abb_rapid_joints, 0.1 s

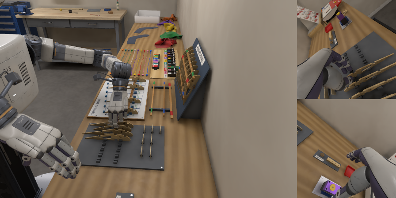R joints 80 87 -50 120 -96 85 -148, 450 -397 262, 0 -1 -100, 100 0 0, 96, tips 15 -12 123, 21 106 124, 4 106 125, -13 107 122, -28 104 102. L joints 70 27 -70 96 91 -66 -28, 508 -23 81, 0 -5 -100, -1 100 -5, 10, tips 15 -34 124, 24 -59 126, 6 -60 125, -10 -40 66, -21 -39 59. Torso joints 666. Base. Camera 691 -707 646, -6 84 -54, 100 7 1
T_ROB_R: MoveAbsJ [79.5,87.4,-50.1,120.4,-95.9,84.5,-147.7], vmax, fine, tool0;
T_ROB_R: g_MoveTo 96.0;
T_ROB_R: Set_thumb [14.9,-12.0,123.1];
T_ROB_R: Set_index [21.1,105.6,124.2];
T_ROB_R: Set_middle [3.9,106.3,125.3];
T_ROB_R: Set_ring [-12.5,106.7,121.6];
T_ROB_R: Set_little [-28.1,104.4,102.2];
T_ROB_L: MoveAbsJ [70.1,27.3,-69.7,95.7,91.1,-66.2,-27.8], vmax, fine, tool0;
T_ROB_L: g_MoveTo 9.9;
T_ROB_L: Set_thumb [14.5,-34.4,124.3];
T_ROB_L: Set_index [24.1,-59.1,125.7];
T_ROB_L: Set_middle [6.4,-59.6,125.1];
T_ROB_L: Set_ring [-9.8,-39.8,66.0];
T_ROB_L: Set_little [-21.3,-38.7,59.4];
Set_torso [665.9];
Set_base [0.0,0.0,0.0];

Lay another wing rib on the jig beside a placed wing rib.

T_ROB_R: MoveAbsJ [79.6,87.3,-50.0,120.4,-95.9,84.7,-147.6], vmax, fine, tool0;
T_ROB_L: MoveAbsJ [68.8,25.1,-70.8,94.2,89.3,-64.6,-28.0], vmax, fine, tool0;
T_ROB_L: g_MoveTo 9.7;
T_ROB_L: Set_thumb [14.6,-35.1,124.3];
T_ROB_L: Set_index [24.2,-58.8,125.8];
T_ROB_L: Set_middle [6.3,-59.3,125.1];
T_ROB_L: Set_ring [-9.8,-39.9,65.6];
T_ROB_L: Set_little [-20.9,-39.1,58.6];
Set_base [0.0,0.2,0.0];
